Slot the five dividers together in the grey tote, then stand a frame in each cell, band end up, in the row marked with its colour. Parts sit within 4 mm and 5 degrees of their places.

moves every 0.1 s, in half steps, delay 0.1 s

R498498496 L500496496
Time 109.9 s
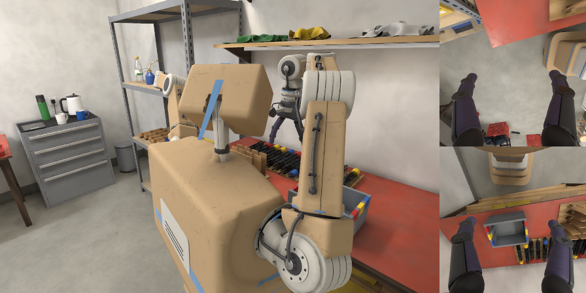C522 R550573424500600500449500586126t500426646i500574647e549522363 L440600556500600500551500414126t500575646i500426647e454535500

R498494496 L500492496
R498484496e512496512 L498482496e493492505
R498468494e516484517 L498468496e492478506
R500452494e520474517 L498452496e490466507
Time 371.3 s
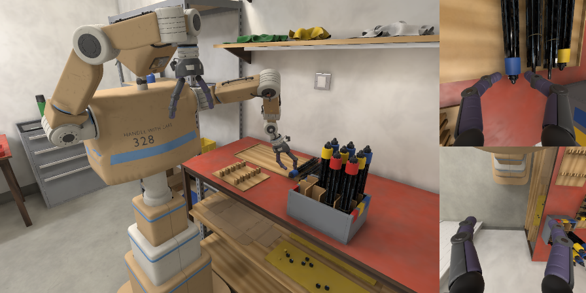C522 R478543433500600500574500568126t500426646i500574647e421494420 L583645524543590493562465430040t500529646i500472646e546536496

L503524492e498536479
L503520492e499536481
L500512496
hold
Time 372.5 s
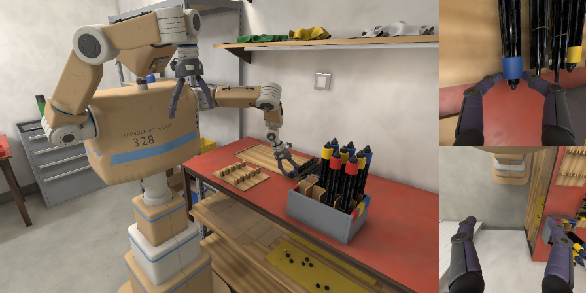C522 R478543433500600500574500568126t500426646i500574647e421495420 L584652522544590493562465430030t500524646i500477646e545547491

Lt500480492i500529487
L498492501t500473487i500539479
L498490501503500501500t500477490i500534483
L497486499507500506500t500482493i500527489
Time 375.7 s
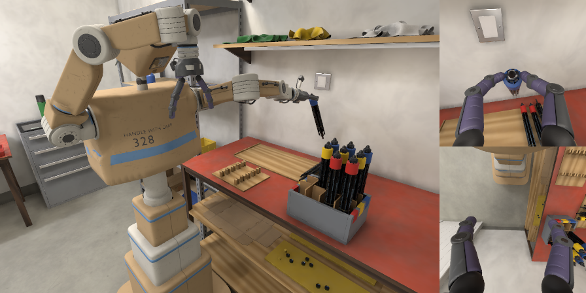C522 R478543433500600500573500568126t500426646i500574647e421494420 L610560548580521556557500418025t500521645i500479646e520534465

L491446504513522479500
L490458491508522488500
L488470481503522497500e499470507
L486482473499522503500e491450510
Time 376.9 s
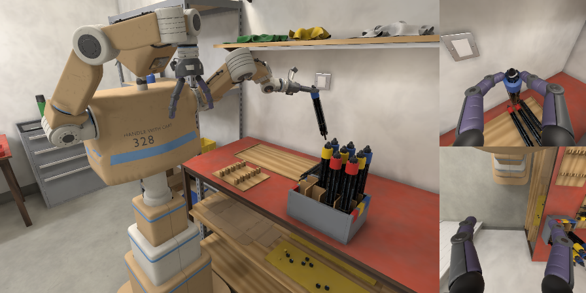C522 R478543433500600500574500568126t500426646i500574647e421495419 L606551535596521520521500402025t500521645i500479646e516513473

L484504442498526520500e476446536
L482502432498532520500
L480498426499534518500
L477496421501536517500
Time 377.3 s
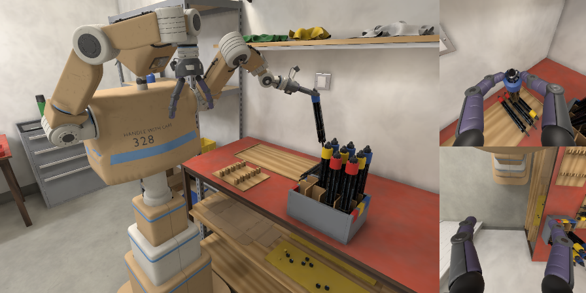C522 R478543433500600500573500568126t500426646i500574647e421494420 L603552523594534503503500400025t500521645i500479646e511501480

L479496415503538516500
L479496413502538514500
L480494411503538512500
L480490411502538510500
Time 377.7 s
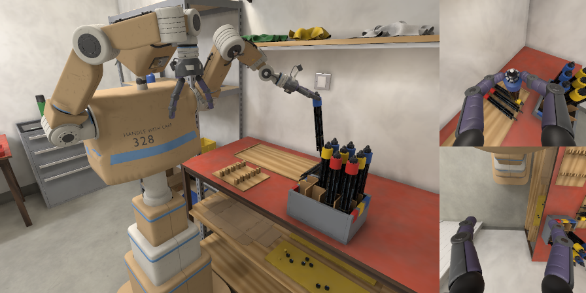C522 R478543433500600500573500568126t500426646i500574647e421494420 L599553505587545480477501403025t500521645i500479646e506496484

L479490409502540510500e494490511
L479492413504538509500e496492510
L480492417504536509500
L483492429503530507500
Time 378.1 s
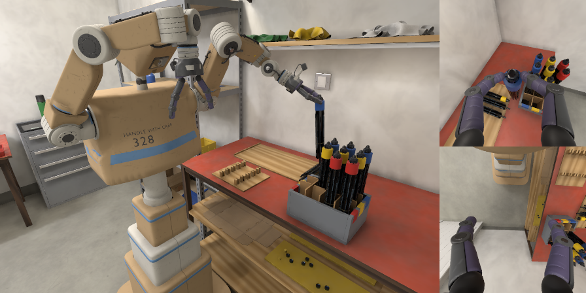C522 R478543433500600500573500568126t500426646i500574647e421494420 L595552486575552459452500412025t500521645i500479646e504494485

L483492440502526506500
L487492460501518502500
L493494477501510502500
L494494492500504500500
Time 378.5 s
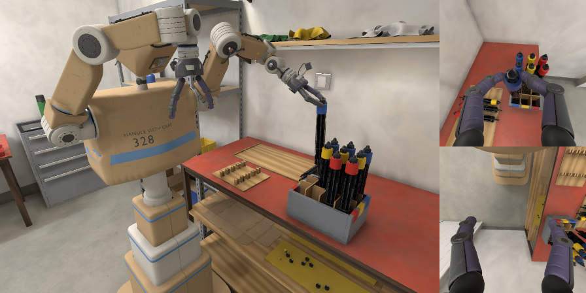C522 R478543433500600500573500568126t500426646i500574647e421494420 L593552474565556448437500422025t500521645i500479646e504494485

L495496498
hold
hold
hold
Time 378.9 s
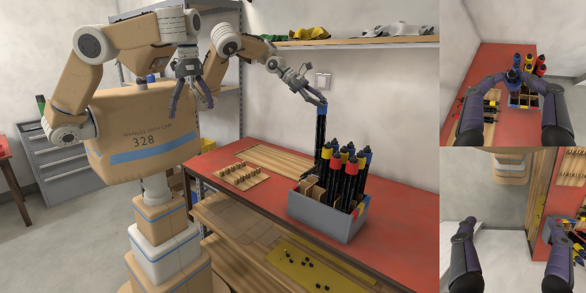C522 R478543433500600500573500568126t500426646i500574647e421494420 L592552472564556447436500423025t500521645i500479646e504494485

hold
hold
hold
L494496502503500501500
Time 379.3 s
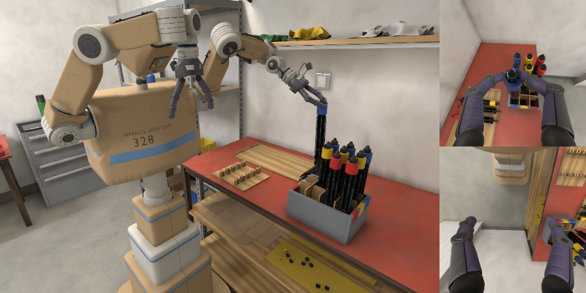C522 R478543433500600500574500568126t500426646i500574647e421494420 L592552472564556447436500423025t500521645i500479646e504494485

L494496502503500503500
L496494500506500504500
L497494499507500506500
L497494499507500506500
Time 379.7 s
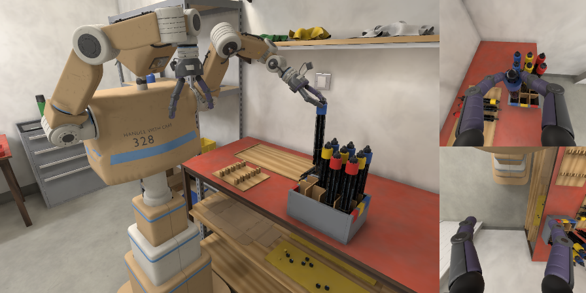C522 R478543433500600500573500568126t500426646i500574647e421494420 L592552473563558448436501423025t500521645i500479646e504494485

L496494500504500505500
hold
hold
hold
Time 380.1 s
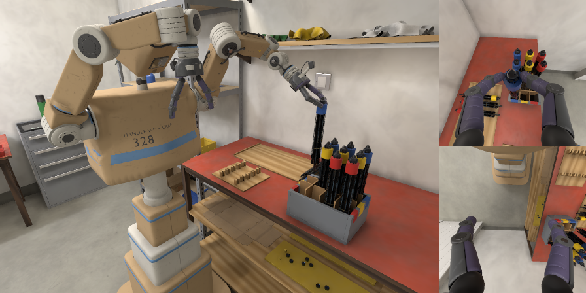C522 R478543433500600500574500568126t500426646i500574647e421494420 L592551473561562450436501423025t500521645i500479646e504495484

hold
hold
hold
hold
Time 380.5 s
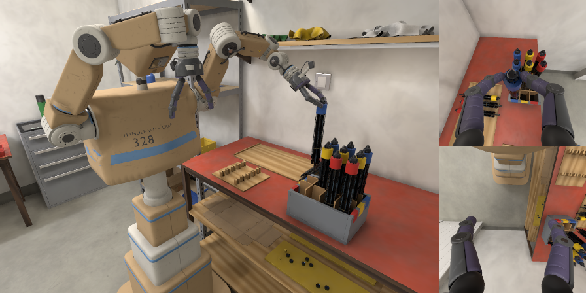C522 R478543433500600500573500568126t500426646i500574647e421494420 L592551472561562450436501423025t500521645i500479646e504495484

hold
hold
L501506497501500502500
L506518493
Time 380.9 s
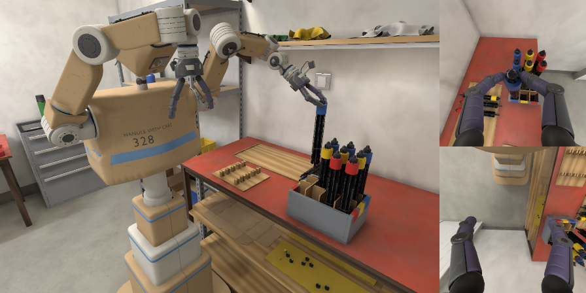C522 R478543433500600500573500568126t500426646i500574647e421494420 L592551472561562450436501423025t500521645i500479646e504495484

L509540492
L508556492502500499500
L502576495e532530484
L497586499
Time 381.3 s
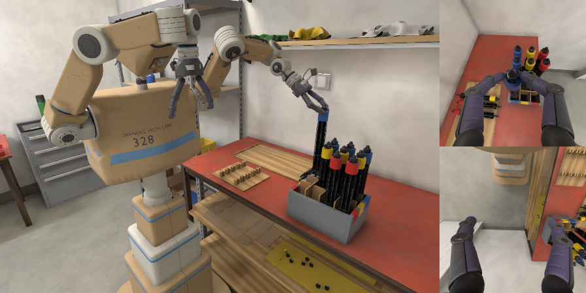C522 R478543433500600500574500568126t500426646i500574647e421494420 L594559471560563451436501423025t500521645i500479646e508498482

L496588500
L496584502
L496568500
L494550502
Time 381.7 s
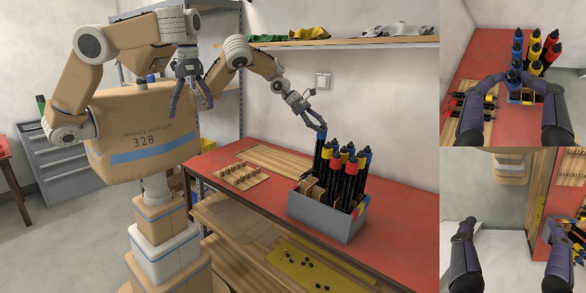C522 R478543433500600500573500568126t500426646i500574647e421494420 L595578471560563451436501423025t500521645i500479646e515506479

L494532500
L494522502i500538479
L496510502
L496506502
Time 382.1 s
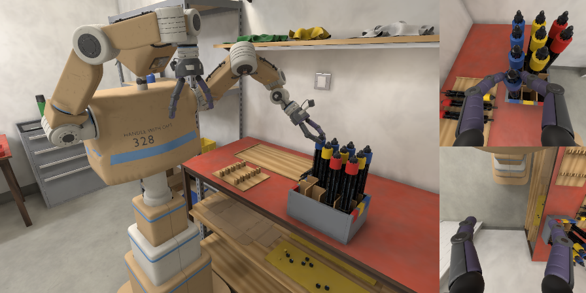C522 R478543433500600500573500568126t500426646i500574647e421494420 L594586471560563451436502423025t500521645i500479646e519510477

hold
hold
hold
L497502499t500480492i500530486
L497504499t500493498i500511497
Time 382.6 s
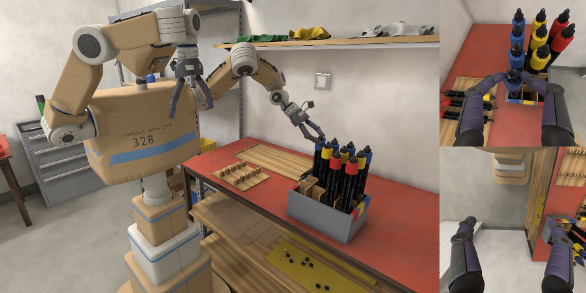C522 R478543433500600500574500568126t500426646i500574647e421494420 L594587471560563451436502423025t500521645i500479645e520511477

L496502500t500501500i500499500
Lt500503500i500497500
L496498502t500504500i500496500
Le500496504
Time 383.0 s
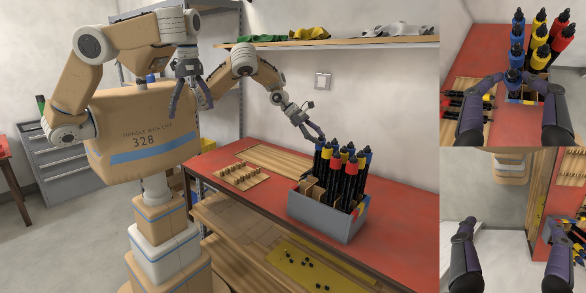C522 R478543433500600500574500568126t500426646i500574647e421495420 L594588471560563451436502423030t500523645i500477646e520511477

L496492500
Lt500502500i500498500
hold
Lt500502501i500498501
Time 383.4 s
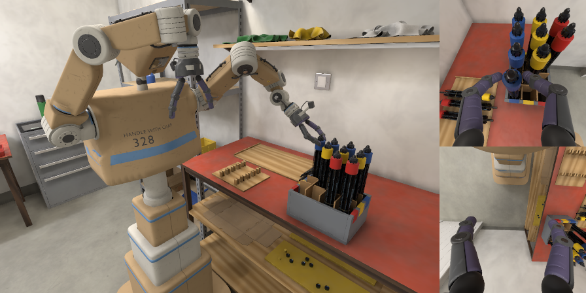C522 R478543433500600500573500568126t500426646i500574647e421495420 L594587471560563451436501423035t500526645i500474646e519510478

hold
L496496502
L488484507
L478466516
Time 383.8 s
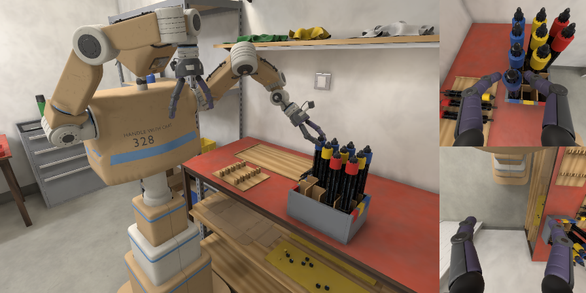C522 R478543433500600500574500568126t500426646i500574647e421495420 L594587471560563451436501423040t500528646i500472647e520510478

L471452523
L467446529499496503500
L471450538498490505500
L480460545497482508500
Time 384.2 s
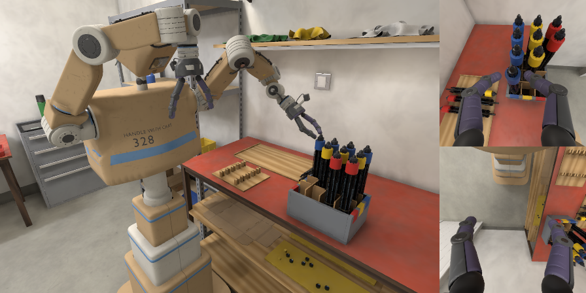C522 R478543433500600500573500568126t500426646i500574647e421495420 L590580475560563451436501423040t500528646i500472647e515504480

L496486556494470511500
L510512565493458514500
L522538578489446515500e521522489
L531556584487438514500e533538482
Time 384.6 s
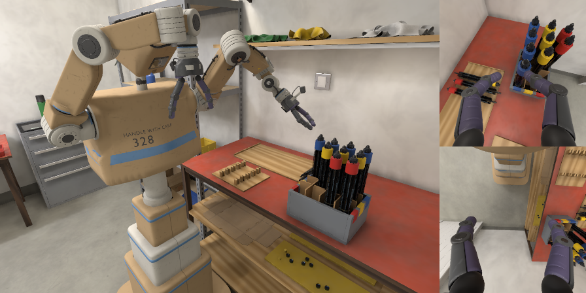C522 R478543433500600500574500568126t500426646i500574647e421495419 L589577486564566461453494412040t500528646i500472647e513501482

L537570582486434508500e540558472
L540582579488434503500
L541586576488436498500
L544588573490440498500
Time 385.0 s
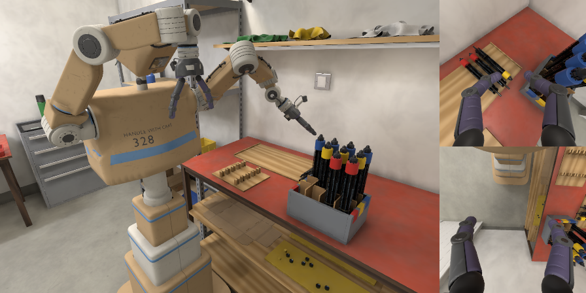C522 R478543433500600500573500568126t500426646i500574647e421495420 L597591504571569485497482402040t500528646i500472647e521512478

L547588576490444496500e542606476
L550584577491450495500e543598495
L551580580493456494500e547588515
L552580582493460494500
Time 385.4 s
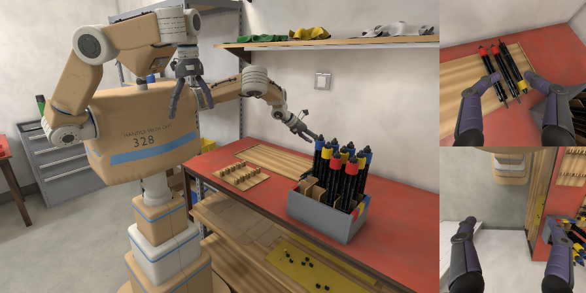C522 R478543433500600500573500568126t500426646i500574647e421494420 L608609519573568508534475409040t500528646i500472647e530531474

L555576585492466492500
L556574587494470492500
L556570587495474493500
L554566581495476493500
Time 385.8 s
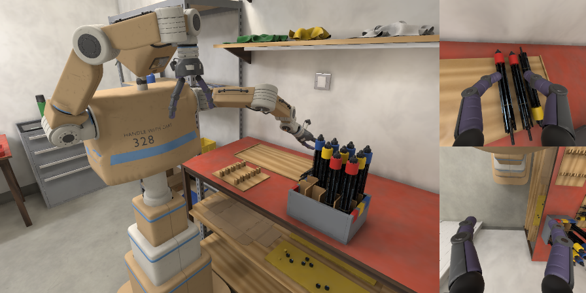C522 R478543433500600500573500568126t500426646i500574647e421494420 L620625537572566523554469422040t500528646i500472647e540548482

L546552567498482494500e530556570
L535540552498486496500
L519520529498492496500
L505506511
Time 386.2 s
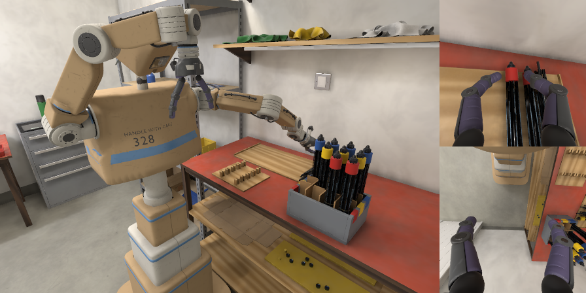C522 R478542433500600500574500568126t500426646i500574647e420494420 L630637551570564531563465431040t500528646i500472647e547559496

L498498501
hold
hold
L504510500
